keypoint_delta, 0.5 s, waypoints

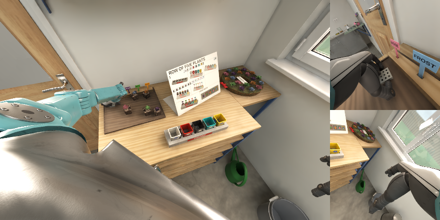R 429 363 61, 0 100 0, 77 0 64, 96, tips 15 -12 123, 21 106 124, 4 106 125. L -378 651 559, -6 95 31, 98 0 20, 28, tips 16 -17 107, 16 -77 108, 6 -43 74. Base. Head 32 52. Camera 656, 0 78 62, 100 0 0

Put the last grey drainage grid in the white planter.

R499500501t500500500i500500500 L500503499489500498510500502t501494500i500510500m500500500 B500500500 E500500
